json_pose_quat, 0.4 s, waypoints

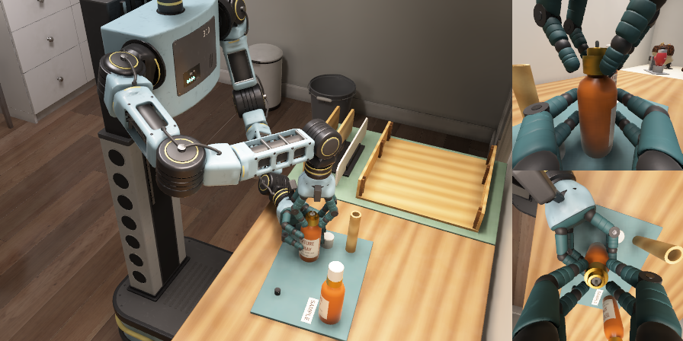R 499 -144 138, -1 0 -100, 92 38 -1, 23, tips 18 -20 131, 19 19 131, -19 20 131, -19 -20 131. L 497 -144 73, 74 -67 0, -67 -74 0, 41, tips 19 28 130, 19 -29 131, -19 -29 130, -19 28 131. Base. Camera 770 -1023 953, -35 72 -60, 90 43 0
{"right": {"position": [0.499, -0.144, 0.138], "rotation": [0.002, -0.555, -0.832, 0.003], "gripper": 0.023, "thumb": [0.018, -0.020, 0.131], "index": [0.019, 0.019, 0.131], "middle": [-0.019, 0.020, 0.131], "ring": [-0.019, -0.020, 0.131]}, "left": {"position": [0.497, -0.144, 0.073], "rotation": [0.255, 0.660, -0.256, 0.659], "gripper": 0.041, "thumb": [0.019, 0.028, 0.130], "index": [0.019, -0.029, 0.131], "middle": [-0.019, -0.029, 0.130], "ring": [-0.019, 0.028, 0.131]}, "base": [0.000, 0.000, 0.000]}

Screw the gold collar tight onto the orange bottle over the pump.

{"right": {"position": [0.498, -0.143, 0.138], "rotation": [0.002, -0.549, -0.836, 0.004], "gripper": 0.013, "thumb": [0.018, -0.014, 0.130], "index": [0.019, 0.014, 0.131], "middle": [-0.019, 0.015, 0.131], "ring": [-0.019, -0.015, 0.131]}, "left": {"rotation": [0.256, 0.659, -0.255, 0.659], "gripper": 0.027, "thumb": [0.019, 0.007, 0.124], "index": [0.020, 0.006, 0.116], "middle": [-0.018, 0.006, 0.116], "ring": [-0.018, -0.006, 0.117]}}
